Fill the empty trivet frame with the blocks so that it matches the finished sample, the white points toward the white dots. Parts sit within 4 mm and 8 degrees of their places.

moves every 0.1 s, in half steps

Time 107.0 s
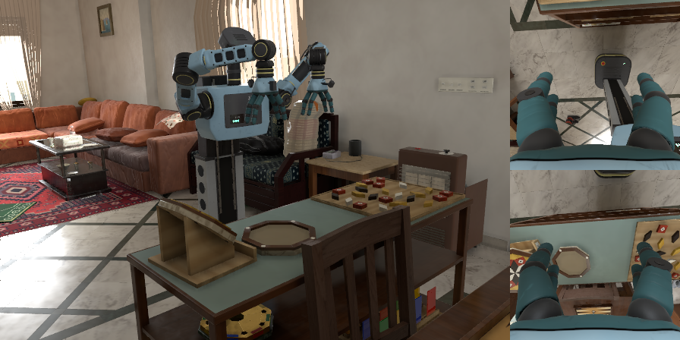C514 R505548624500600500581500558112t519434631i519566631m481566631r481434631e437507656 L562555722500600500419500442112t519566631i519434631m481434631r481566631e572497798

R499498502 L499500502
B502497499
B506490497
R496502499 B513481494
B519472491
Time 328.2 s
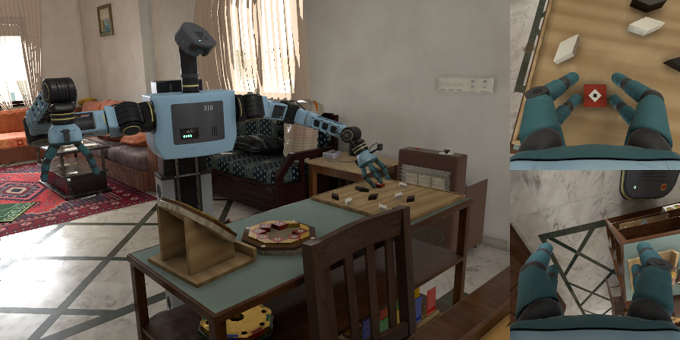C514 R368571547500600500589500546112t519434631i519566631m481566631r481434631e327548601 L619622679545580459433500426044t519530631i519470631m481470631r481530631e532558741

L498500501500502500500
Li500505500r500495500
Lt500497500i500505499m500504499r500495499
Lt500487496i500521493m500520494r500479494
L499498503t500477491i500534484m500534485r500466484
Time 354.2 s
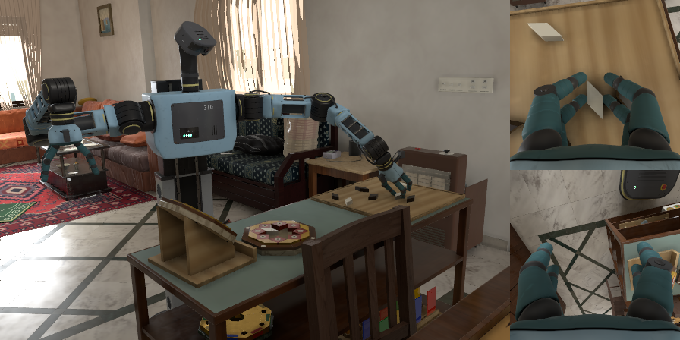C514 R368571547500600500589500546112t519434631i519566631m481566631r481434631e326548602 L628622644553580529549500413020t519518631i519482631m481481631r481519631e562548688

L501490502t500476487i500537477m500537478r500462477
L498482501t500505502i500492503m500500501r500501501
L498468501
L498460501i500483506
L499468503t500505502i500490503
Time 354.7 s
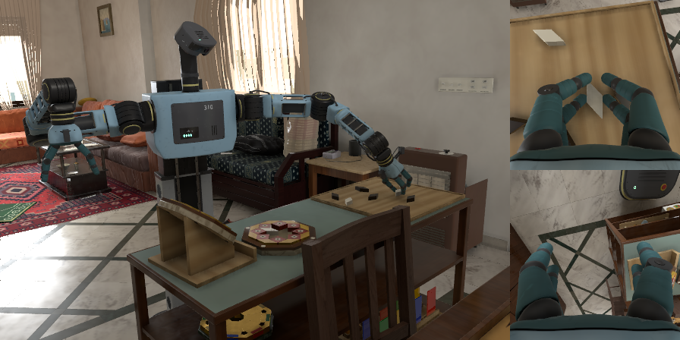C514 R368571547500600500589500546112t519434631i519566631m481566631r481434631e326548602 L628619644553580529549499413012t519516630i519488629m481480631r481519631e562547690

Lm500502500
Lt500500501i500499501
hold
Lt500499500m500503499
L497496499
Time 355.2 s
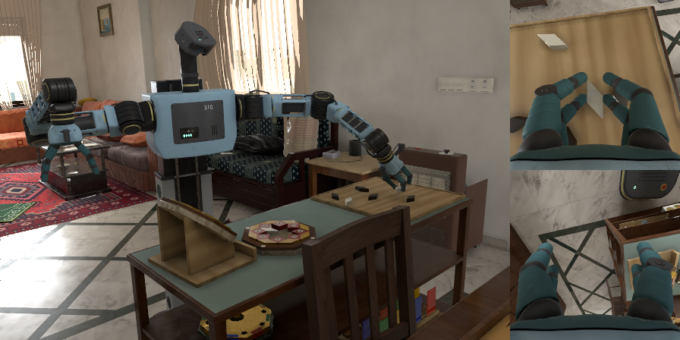C514 R368571546500600500589500546112t519434631i519566631m481566631r481434631e326548602 L628616644553580529549500413020t519518631i519482631m481481632r481520632e562546690

L490488494500502500500r500498499
L477480484501506502500m500503499
L452476465501516502500r500497499
L430478447501526502500
L413482428503534501500r500497499
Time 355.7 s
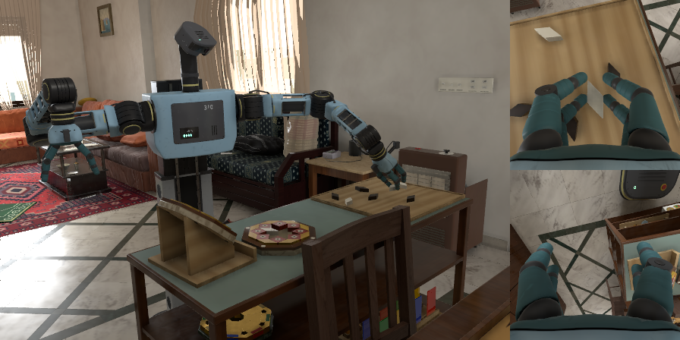C514 R368571547500600500589500546112t519434631i519566631m481566631r481434631e326548602 L619612637555580524539500408020t519518631i519482631m481481631r481520631e562545692

L404486419503538501500m500503499
L399490413504540503500r500496499
Re498500501 L398494411504540503500e503490463
L400496410505540502500e501488451
L400496410504538500500r500496499
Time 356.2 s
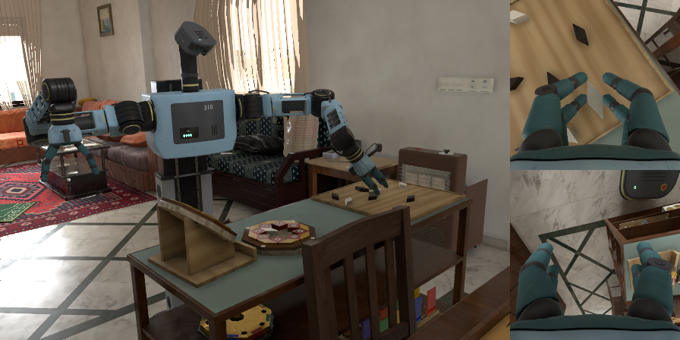C514 R368571546500600500589500546112t519434631i519566631m481566631r481434631e326548602 L600610619560580510513503401020t519518631i519482631m481481631r481519631e562544687

L400496410503538501500
L400496410503538501500m500504499
L401496412503538501500r500495499
L401496412504538500500
L401496412504538500500e483494422
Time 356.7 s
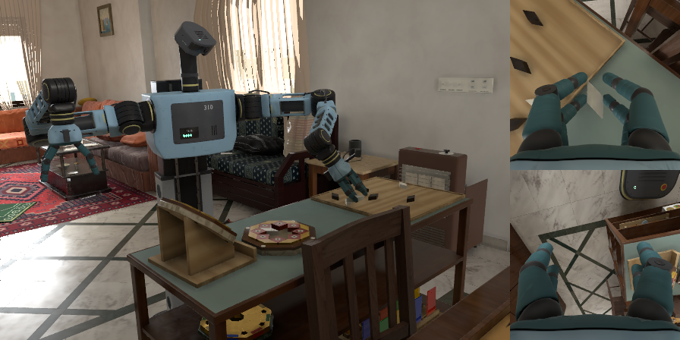C514 R368571546500600500589500546112t519434631i519566631m481566631r481434631e326548602 L576609597561579494482507402020t519518631i519482631m481481631r481519631e561543673

L401498412503536501500e478488422
L401496412503536501500e474490422
L401496412503536501500
L400496415502536499500
L398496416502536499500
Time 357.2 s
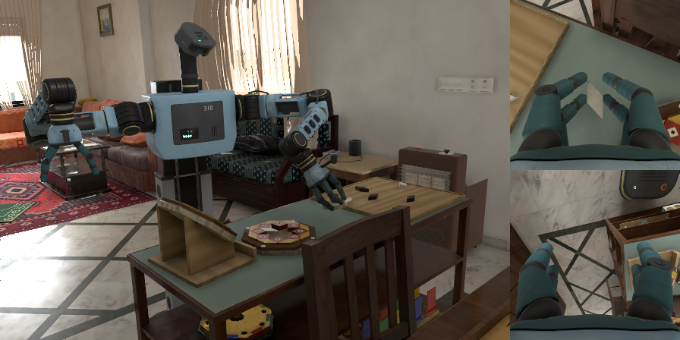C514 R368571546500600500589500546112t519434631i519566631m481566631r481434631e327549602 L556609579558580482458510410020t519518631i519482631m481481631r481519631e555542656

L396496417502534499500
L397498418504534498500m500505498r500495498
L395500419502534499500
L396504421502536499500
L399508426502536499500
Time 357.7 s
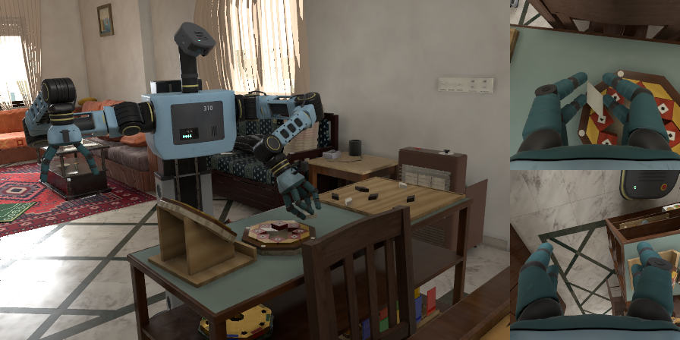C514 R368571546500600500589500546112t519434631i519566631m481566631r481434631e327549602 L533609560553580470437513424020t519518631i519482631m481481631r481519631e543543639

L407516436501534497500r500494499
L430526456499526498500
L458532473497518499500
L482524491498512501500m500506499
hold
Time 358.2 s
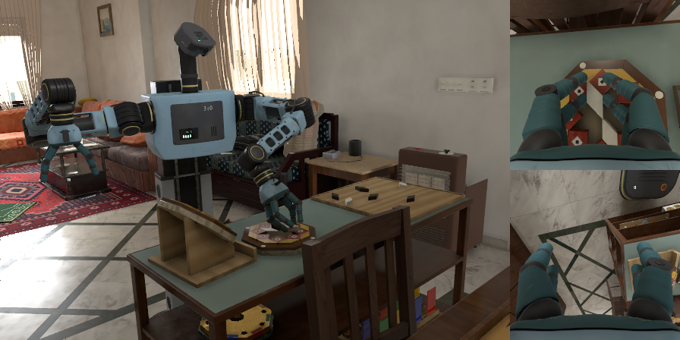C514 R368571546500600500589500546112t519434631i519566631m481566631r481434631e327549602 L519614550547579461424515437020t519518631i519482631m481481631r481518631e535547631

Lr500494498
L502500504
hold
hold
hold
L504498503
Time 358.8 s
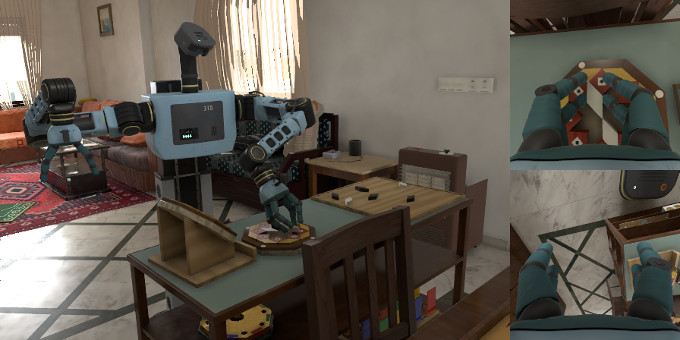C514 R368571546500600500589500546112t519434631i519566631m481566631r481434631e327549602 L519615550547579461423514437020t519518631i519482631m481481631r481518631e535547631

L504498505m500507498
hold
hold
hold
L498502501500498500500
L496506502
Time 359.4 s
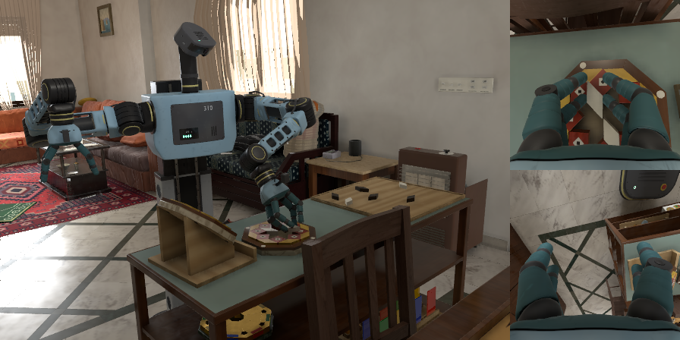C514 R368571546500600500589500546112t519434631i519566631m481566631r481434631e327549602 L519615550547579461423514437020t519518631i519482631m481481631r481518631e535547631

L496508502
L499510503m500507497r500494497
L502510504
L502510504m500507497
hold
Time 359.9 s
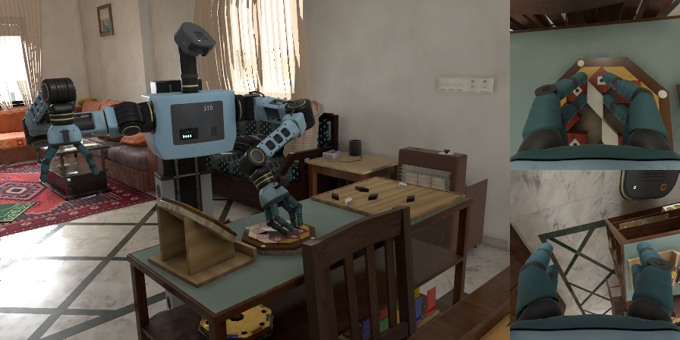C514 R368571546500600500589500546112t519434631i519566631m481566631r481434631e327549602 L519617550547579461424514437020t519518631i519482631m481482631r481519631e534548631

L501504502m500507498
hold
hold
L501502502498500501500r500493499
hold
hold
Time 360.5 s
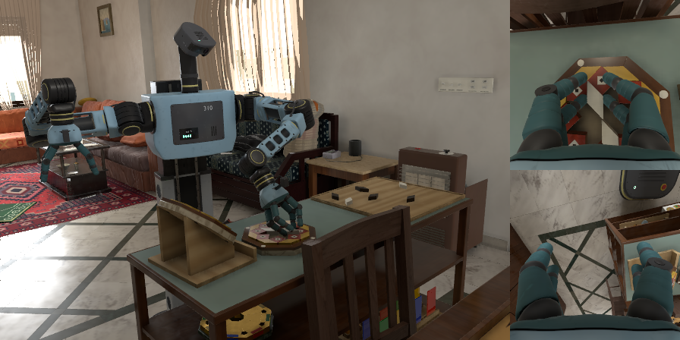C514 R368571546500600500589500546112t519434631i519566631m481566631r481434631e327549602 L519618550547579461424514437020t519518631i519482631m481482631r481519631e534548631

Lm500507499
Lt500506500i500494500m500501500r500499499
L501500502t500507500i500493500m500499500r500501499
Lm500498500r500502499
Lm500497500r500502499
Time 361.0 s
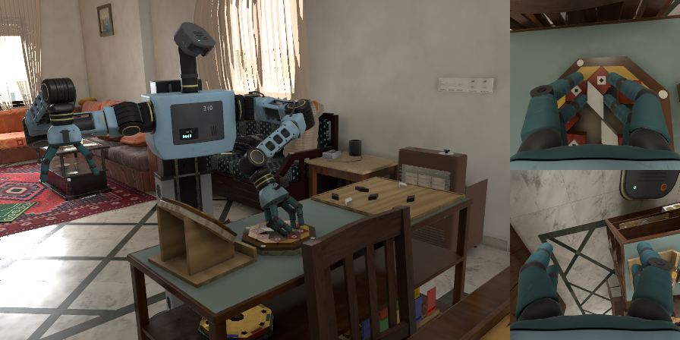C514 R368571546500600500589500546112t519434631i519566631m481566631r481434631e327549602 L518618550547579461424514437032t519524631i519476632m481481631r481520631e534548631

Lm500496500r500503499
Lm500495500r500503500
Lm500494500r500503501
L502500504m500495500
hold
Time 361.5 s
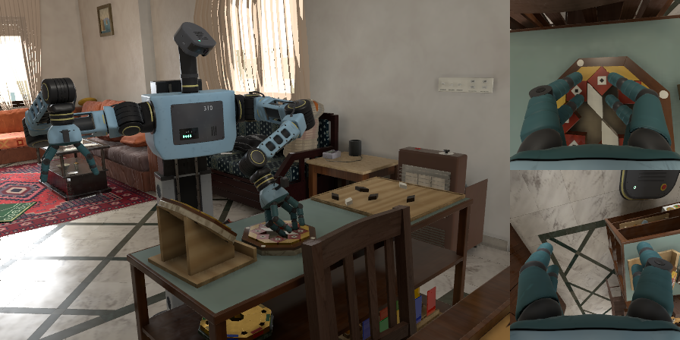C514 R368571546500600500589500546112t519434631i519566631m481566631r481434631e327549602 L519618550547579461424514437034t519525631i519475632m481475630r481524631e534548631

L505498506m500499501
L506498508m500500501
L509496509
L508496507m500501500
hold
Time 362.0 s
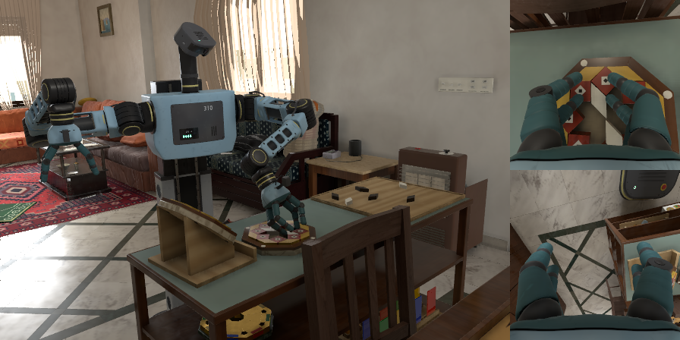C514 R368571546500600500589500546112t519434631i519566631m481566631r481434631e327549602 L520617551547579461424513437034t519525631i519475632m481474631r481525631e536548632

hold
L499496503
L498492501
L498480501
L503466505
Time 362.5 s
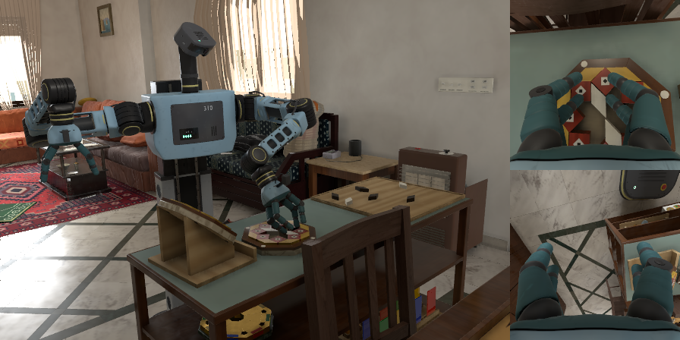C514 R368571546500600500589500546112t519434631i519566631m481566631r481434631e327549602 L520615551547579461424514437034t519525631i519475632m481475631r481525631e536547632

L520460528500506500500e530470526
L539460554498514501500e561464558
L557470579497520504500e581468588
L571484597497524504500e589480613
L577492605498528505500e586484634
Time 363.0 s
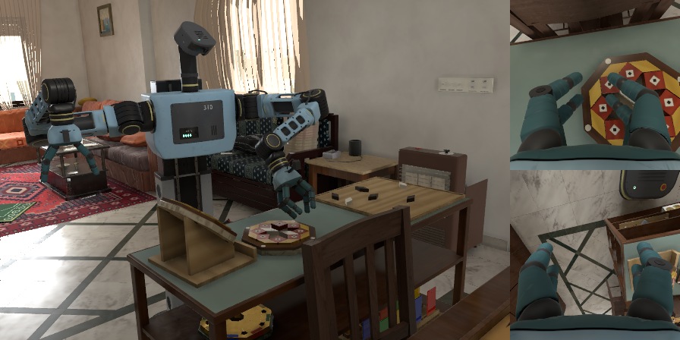C514 R368571546500600500589500546112t519434631i519566631m481566631r481434631e326548602 L530609564540579453416511447034t519525631i519475632m481475631r481525631e549541646

L577498607498528505500
L577500607498528505500
L576502608500526504500
L576502608500526504500
L577500607498526505500
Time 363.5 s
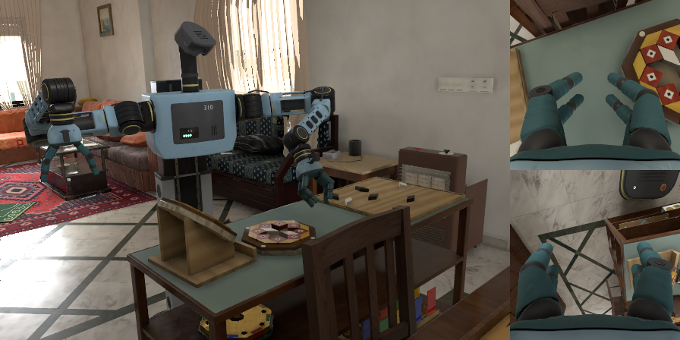C514 R368571546500600500589500546112t519434631i519566631m481566631r481434631e326548602 L546609587527579445406508465034t519525631i519475632m481475631r481525631e562541680

L577502607499526507500
L577502607499526507500
L578502604498524505500
L578502604498524505500
L578504604500522504500
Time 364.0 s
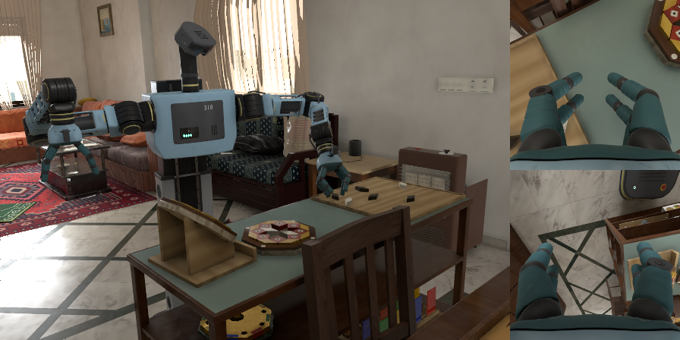C514 R368571547500600500589500546112t519434631i519566631m481566631r481434631e327548602 L563609610512580441401503484034t519525631i519475632m481475631r481525631e556548715

L578508603500522504500e445528590
L573514598500522504500e451526570
L564522589500520504500e461520549
L545532563499514503500e477514526
L527536538500510500500
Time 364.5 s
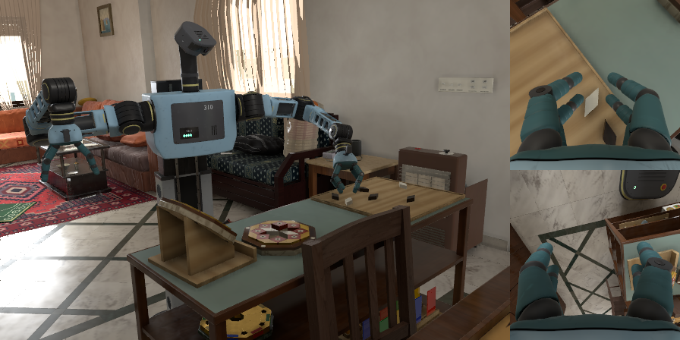C514 R368571547500600500589500546112t519434631i519566631m481566631r481434631e327548602 L577614628501579439400500498034t519525631i519475632m481475631r481525631e546553729

L512526516
L503514507502502499500
hold
hold
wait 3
L498498501
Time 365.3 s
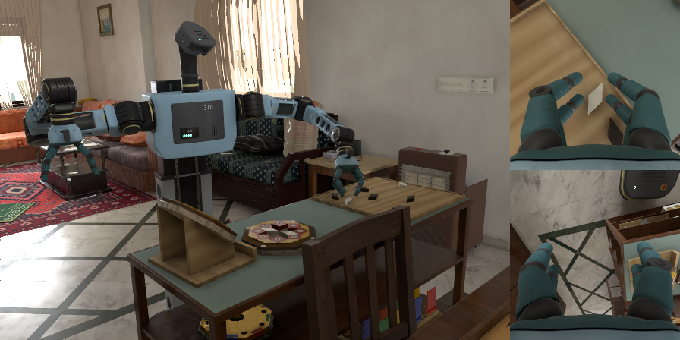C514 R368571546500600500589500546112t519434631i519566631m481566631r481434631e327548602 L577616629500580440400500500034t519525631i519475632m481475631r481525631e546553729

L496498500
hold
hold
hold
L501514502500502500500
L501528502500504500500
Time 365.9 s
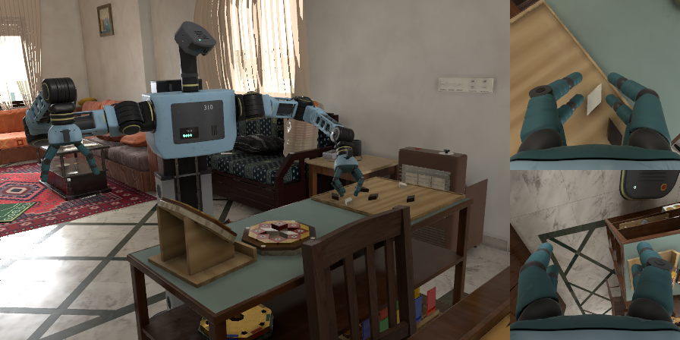C514 R368571546500600500589500546112t519434631i519566631m481566631r481434631e327548602 L577617629500580440400500500034t519525631i519475632m481475631r481525631e546553729

L501534502
L500528500
hold
L499506503
hold
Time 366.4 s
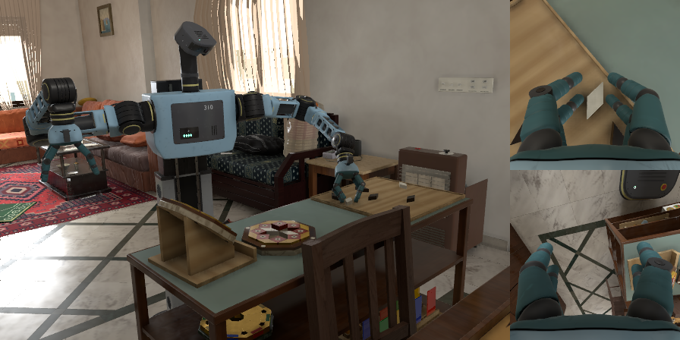C514 R368571546500600500589500546112t519434631i519566631m481566631r481434631e327548602 L577622629499580440400500501034t519525631i519475632m481475631r481525631e547552727

hold
hold
Lt500495500i500506500m500505500r500495500
hold
L498498501t500495500i500506500m500505500r500495500
Lt500497499i500506498m500505499r500495499
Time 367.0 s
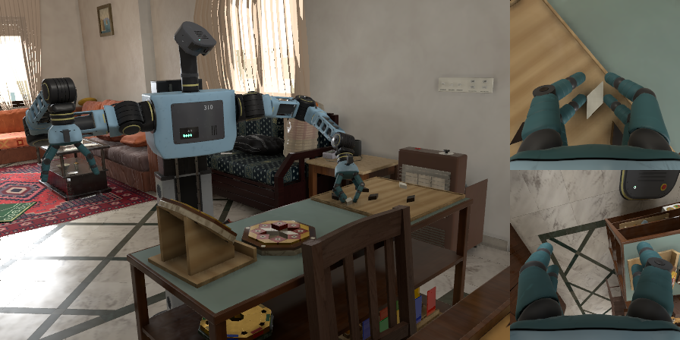C514 R368571546500600500589500546112t519434631i519566631m481566631r481434631e327548602 L577622629499580440400500501024t519520631i519480632m481479631r481520631e547552728

Lt500488496i500519493m500518494r500482494
Lt500481492i500529486m500529487r500471486
L498492501i500524488
L498482501t500508504i500487505m500500501r500501501
L499468503t500510504m500499501
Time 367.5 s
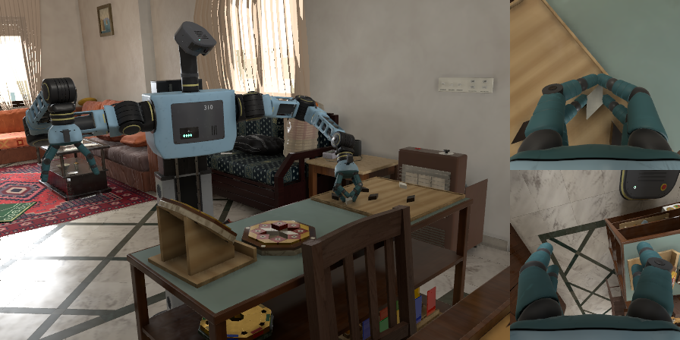C514 R368571546500600500589500546112t519434631i519566631m481566631r481434631e327548602 L577621629499580440400500501000t519509628i519496626m481482631r481518631e547552728

L501460502
L499468503m500501500
hold
Lm500502499r500499499
Lr500498499
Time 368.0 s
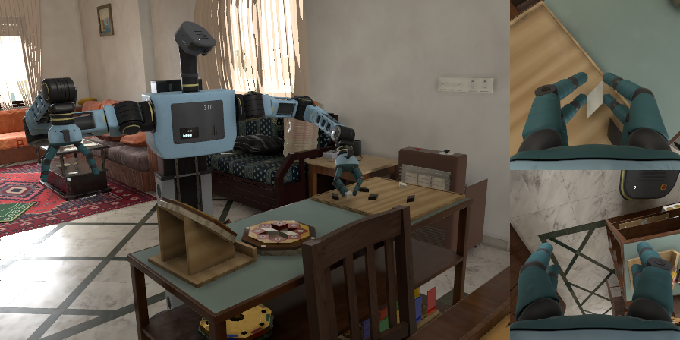C514 R368571546500600500589500546112t519434631i519566631m481566631r481434631e327548602 L577616629499580440400500501020t519518631i519482631m481481631r481520631e546552729

hold
L498498501m500502499
L490488494499502498500
L481480483m500503499r500497499
L459476464499502498500
L439476442498502496500m500503500
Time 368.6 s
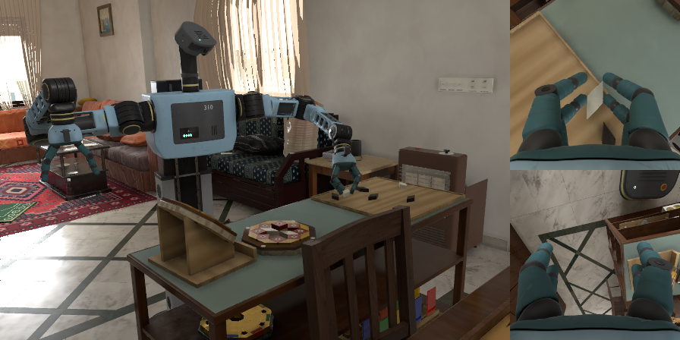C514 R368571547500600500589500546112t519434631i519566631m481566631r481434631e327548602 L573613625499580440400501502020t519518631i519482631m481481631r481519631e547552728

L422480424r500497499
L412484413500502496500
L410488408499502494500m500504499
L409492406499502494500r500497499
L408492404497502495500
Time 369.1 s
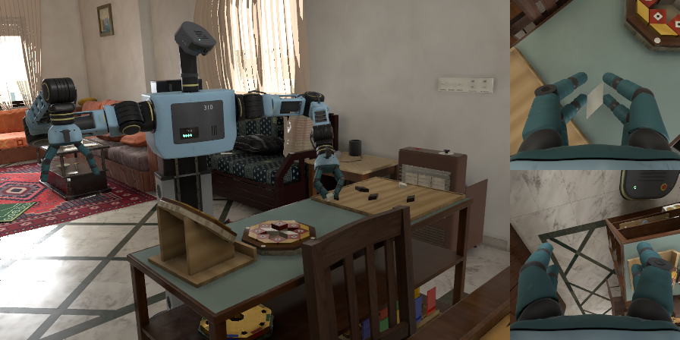C514 R368571546500600500589500546112t519434631i519566631m481566631r481434631e327548602 L554610605502580440400505503020t519518631i519482631m481481631r481519631e556548715

L410492403497502495500r500496499
Re499500498 L410492403497502495500e531472370
L412494403499502494500
L412494404499502494500m500504499
L411494405499502494500
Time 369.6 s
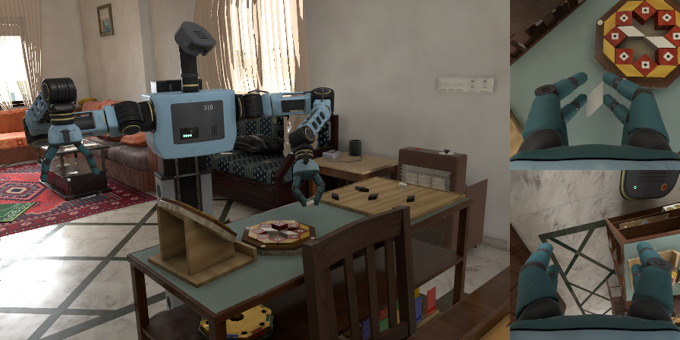C514 R368571546500600500589500546112t519434631i519566631m481566631r481434631e327548602 L535609583505580440401510505020t519518631i519482631m481481631r481519631e562542686

L410496408497502495500
L410498408497504495500r500495499
L413506415497504495500m500505498e464498378
L421514422498506496500
L443526445498506496500
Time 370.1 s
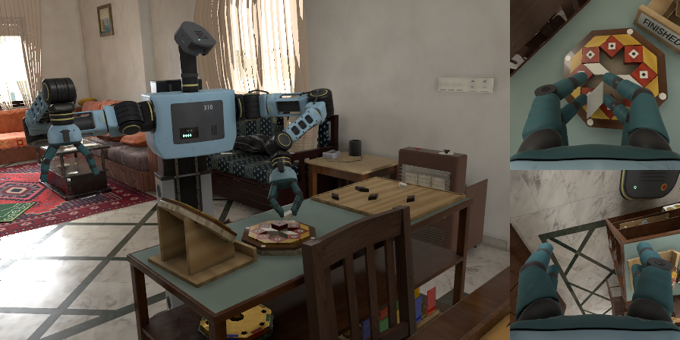C514 R368571546500600500589500546112t519434631i519566631m481566631r481434631e326548602 L516611564506579439401513508020t519518631i519482631m481482631r481519631e556541658

L466532470499506498500
L487526491
L497514499
hold
Lr500494498
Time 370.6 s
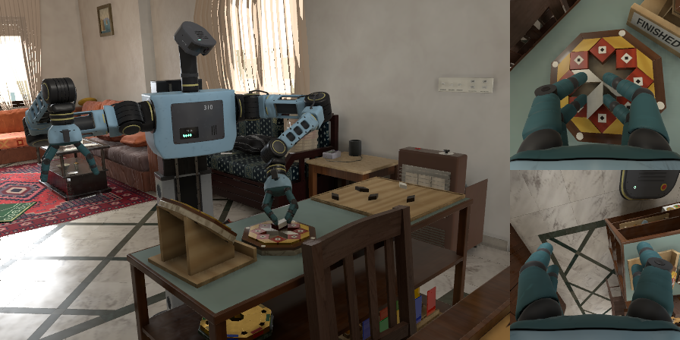C514 R368571546500600500589500546112t519434631i519566631m481566631r481434631e326548602 L513615561505579439401514510020t519518631i519482631m481482631r481519631e553544652

hold
hold
hold
L504498505
L504498505
